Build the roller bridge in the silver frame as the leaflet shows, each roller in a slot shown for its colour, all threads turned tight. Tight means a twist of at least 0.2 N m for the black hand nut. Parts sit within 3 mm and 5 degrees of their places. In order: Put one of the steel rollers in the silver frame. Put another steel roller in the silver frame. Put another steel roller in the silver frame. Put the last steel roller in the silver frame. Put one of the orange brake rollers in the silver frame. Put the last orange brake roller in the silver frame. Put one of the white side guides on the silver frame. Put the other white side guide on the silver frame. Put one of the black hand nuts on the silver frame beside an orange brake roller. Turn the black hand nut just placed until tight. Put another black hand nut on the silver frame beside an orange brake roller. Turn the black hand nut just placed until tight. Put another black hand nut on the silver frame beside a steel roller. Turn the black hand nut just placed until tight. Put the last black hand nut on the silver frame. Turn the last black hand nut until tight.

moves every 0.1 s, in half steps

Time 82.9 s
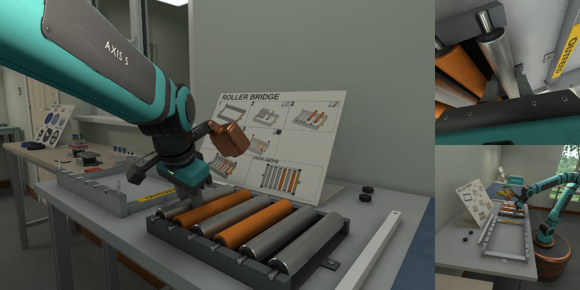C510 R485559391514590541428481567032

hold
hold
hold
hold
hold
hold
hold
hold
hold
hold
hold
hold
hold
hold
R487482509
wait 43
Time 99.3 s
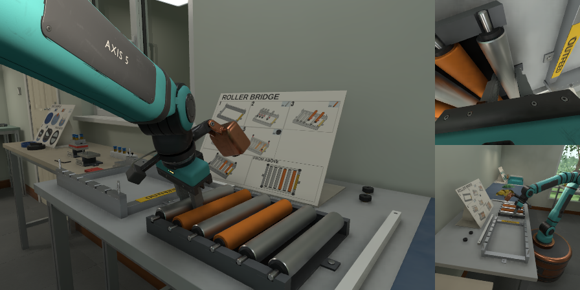C510 R485559391514590541428481567032

hold
hold
hold
hold
hold
hold
hold
hold
hold
hold
hold
hold
R487484509
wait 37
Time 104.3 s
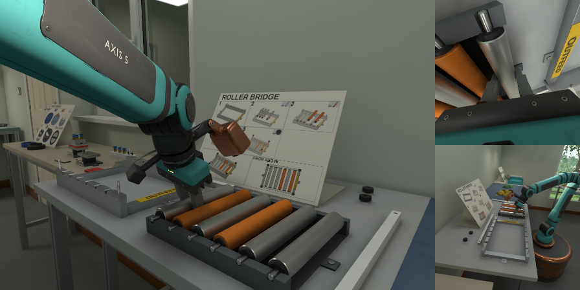C510 R485559391514590541428481567032

hold
hold
hold
hold
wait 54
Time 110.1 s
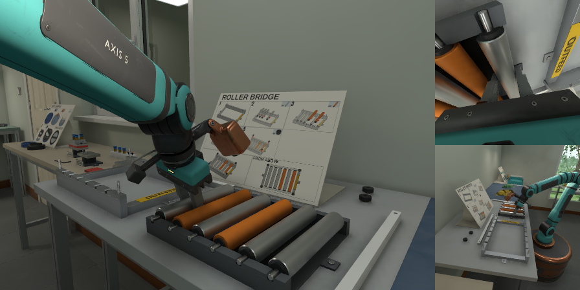C510 R485559391514590541428481567032

hold
hold
hold
hold
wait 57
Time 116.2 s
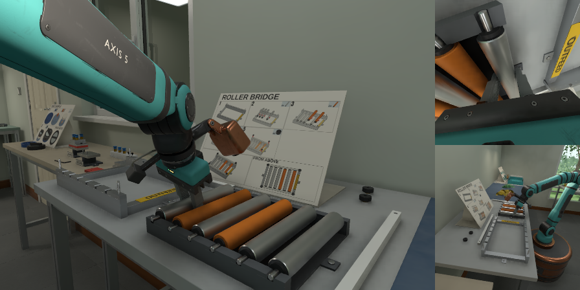C510 R485558391514590541428481567031

hold
hold
hold
hold
hold
hold
hold
hold
hold
hold
hold
hold
hold
hold
hold
R487486511
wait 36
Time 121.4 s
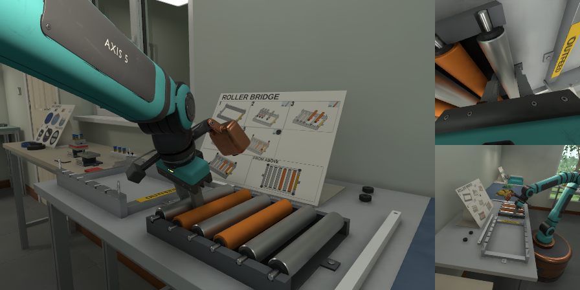C510 R485558391514590541428481567032

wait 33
R487486509
hold
hold
hold
hold
hold
hold
hold
hold
hold
hold
hold
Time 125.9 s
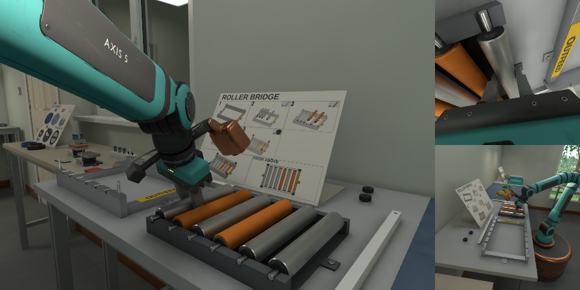C510 R485558391514590541428481567031

hold
hold
hold
hold
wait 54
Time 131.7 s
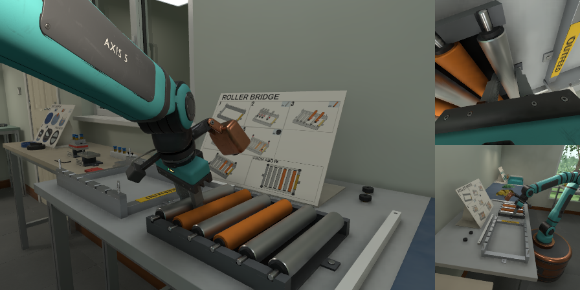C510 R485558391514590541428481567031

hold
hold
hold
hold
hold
hold
hold
hold
hold
hold
hold
hold
hold
R487486509
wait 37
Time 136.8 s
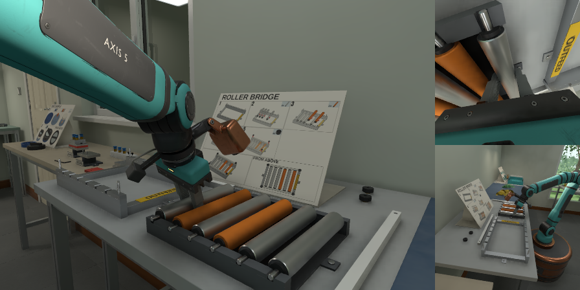C510 R485558391514590541428481567031

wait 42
R485486508
hold
hold
hold
hold
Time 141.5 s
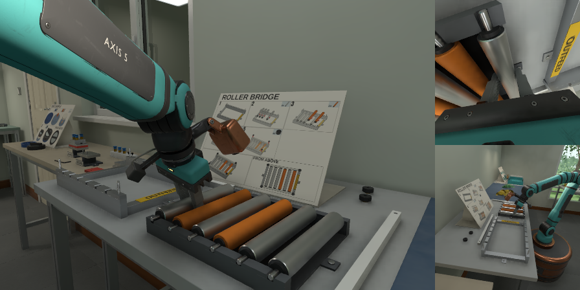C510 R485558391514590541428481567031

hold
hold
hold
hold
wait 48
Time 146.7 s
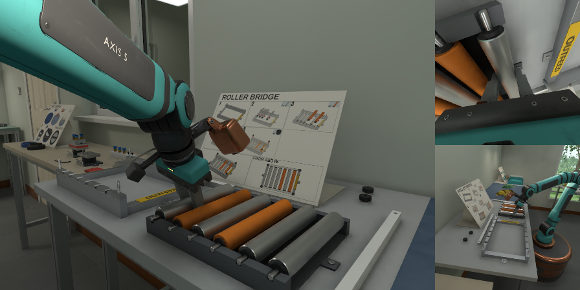C510 R485558391515590541428481567031

hold
hold
hold
hold
hold
hold
hold
hold
hold
hold
hold
hold
hold
hold
hold
hold
hold
hold
hold
hold
hold
hold
hold
hold
hold
R487486511
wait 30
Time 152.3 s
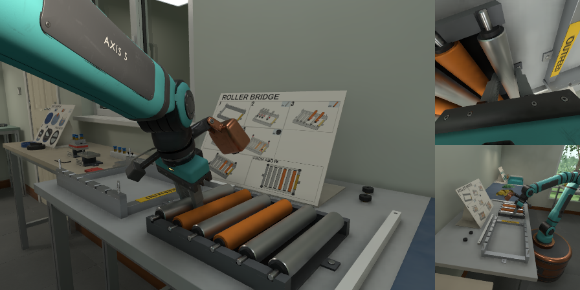C510 R485558391515590540428482567031

hold
hold
hold
hold
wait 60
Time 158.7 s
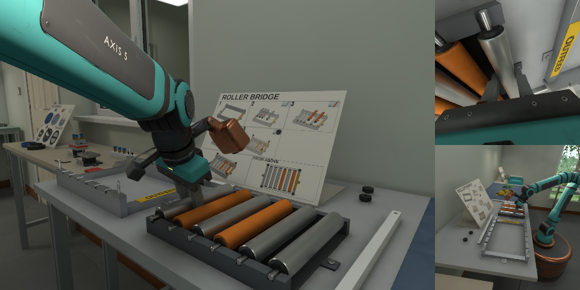C510 R485557391515590540428482567031

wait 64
R487488511
hold
hold
R487486509
hold
hold
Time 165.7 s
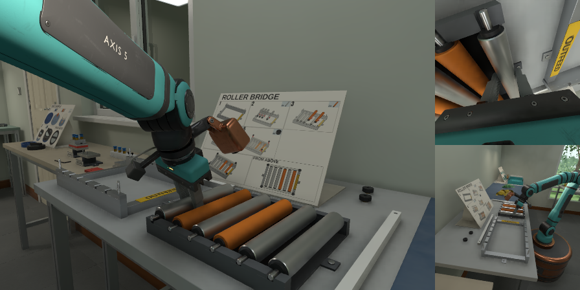C510 R485557391514590540428482567031

hold
hold
hold
hold
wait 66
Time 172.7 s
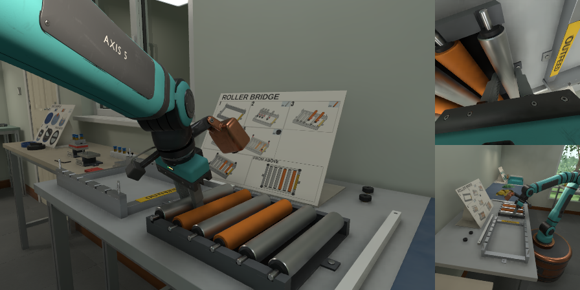C510 R485557391515590540428482567031

hold
hold
hold
hold
hold
hold
R487486511
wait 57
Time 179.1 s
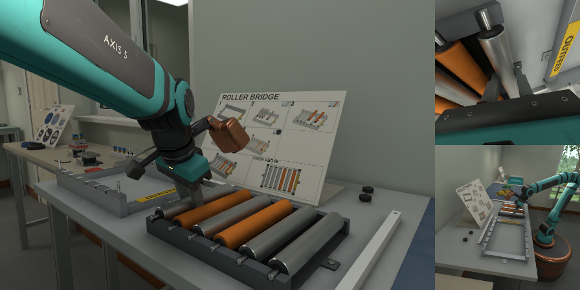C510 R485557391515590540428482567031

hold
hold
hold
hold
hold
hold
hold
hold
hold
hold
hold
hold
hold
hold
hold
hold
hold
hold
hold
hold
hold
hold
hold
hold
R487486511
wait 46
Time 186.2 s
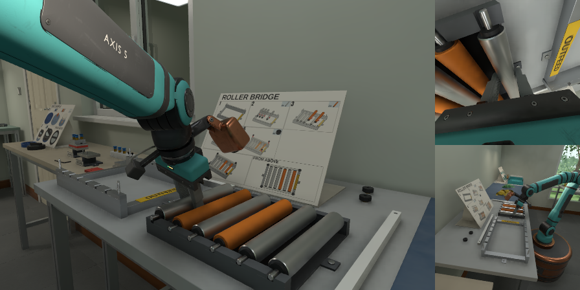C510 R485557391515590540428482567031

hold
hold
hold
hold
hold
hold
hold
hold
hold
hold
hold
hold
hold
hold
hold
hold
hold
R487486511
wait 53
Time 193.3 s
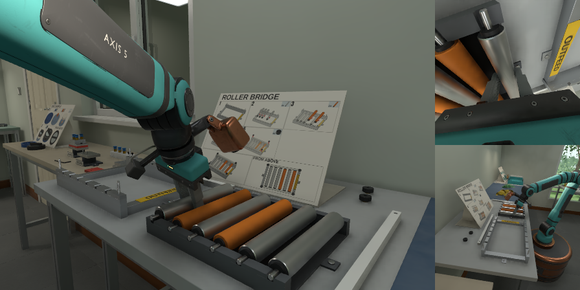C510 R485557391515590540428482567031

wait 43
R487486509
hold
hold
hold
hold
hold
hold
hold
hold
hold
hold
hold
hold
hold
hold
hold
hold
hold
hold
hold
hold
hold
hold
hold
hold
hold
hold
hold
hold
hold
hold
hold
hold
hold
hold
hold
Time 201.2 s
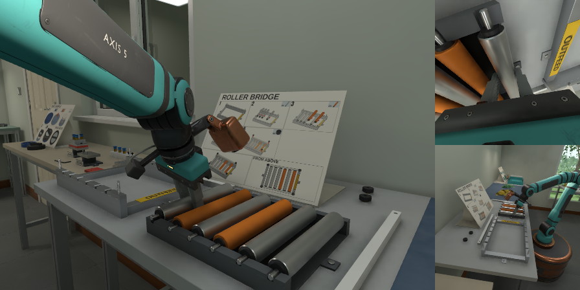C510 R485557391515590540428482567031

hold
hold
hold
hold
hold
hold
hold
R487486509
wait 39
R487486511
hold
hold
hold
hold
hold
hold
hold
hold
hold
hold
hold
hold
hold
hold
hold
hold
hold
hold
hold
hold
hold
hold
hold
hold
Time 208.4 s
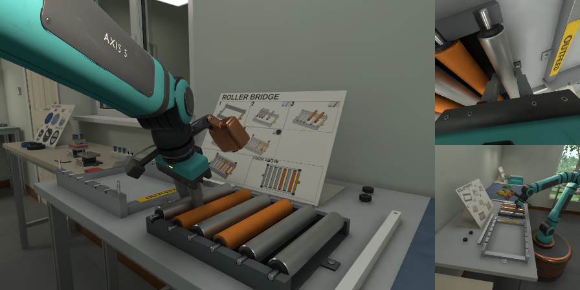C510 R485557391515590540428482567031

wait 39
R487486511
hold
hold
hold
hold
hold
hold
hold
hold
hold
hold
hold
hold
hold
hold
hold
hold
hold
hold
hold
hold
hold
hold
hold
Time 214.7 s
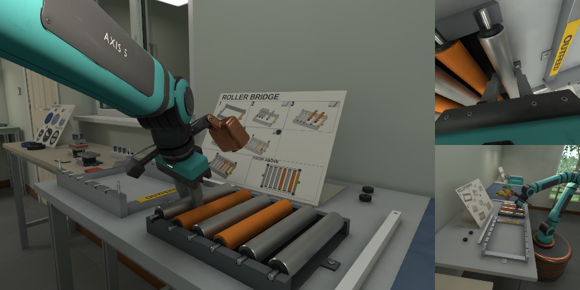C510 R485556391515591540428482567032

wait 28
R487486509
hold
hold
hold
hold
hold
hold
hold
hold
hold
hold
hold
hold
hold
hold
hold
hold
hold
hold
hold
hold
hold
hold
hold
hold
hold
hold
hold
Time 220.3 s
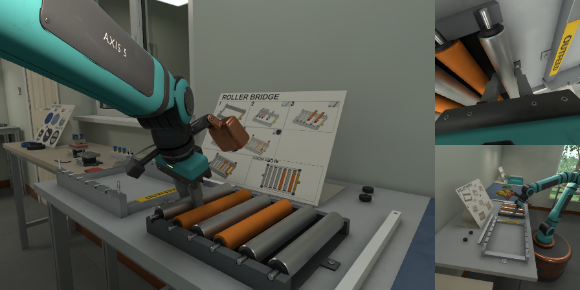C510 R485556391515590540428482567031

hold
hold
hold
hold
hold
hold
hold
hold
hold
hold
hold
hold
hold
hold
hold
R485486510
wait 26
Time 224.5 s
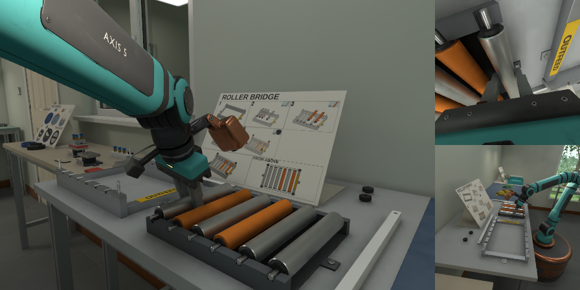C510 R485556391515590540428482567032

hold
hold
hold
hold
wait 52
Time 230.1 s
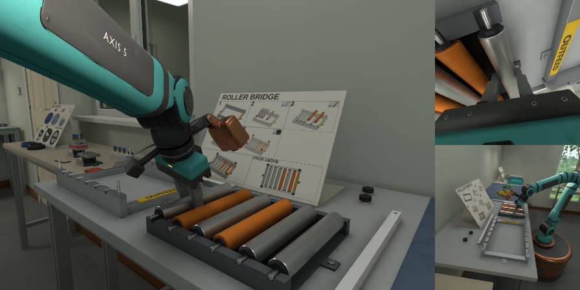C510 R485556391515590540428482567032

R487486511
hold
hold
hold
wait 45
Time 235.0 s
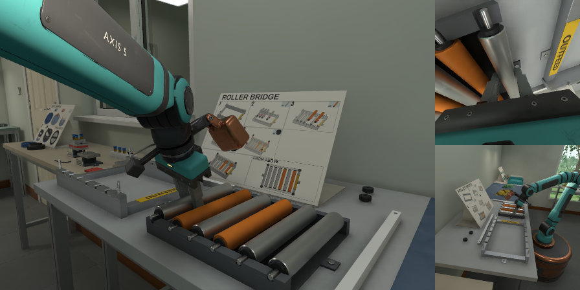C510 R485556391515590540428482567032

hold
hold
hold
R487486511
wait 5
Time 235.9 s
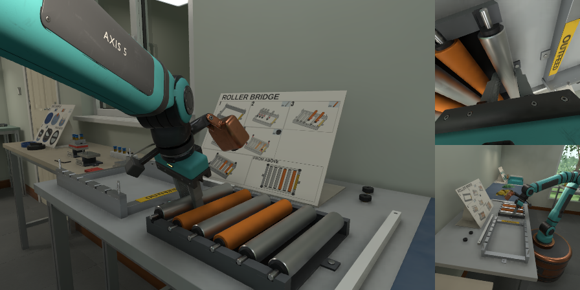C510 R485556391515590540428482567032

hold
hold
hold
hold
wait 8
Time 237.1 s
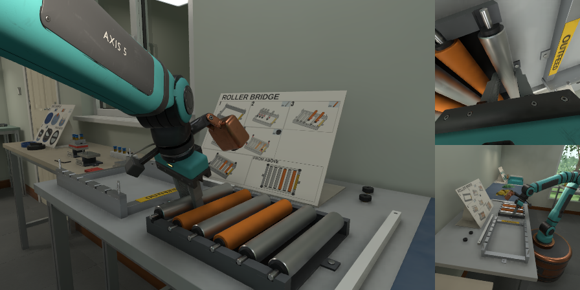C510 R485556391515590540428482567032

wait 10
R487486509
hold
hold
hold
hold
hold
hold
hold
hold
hold
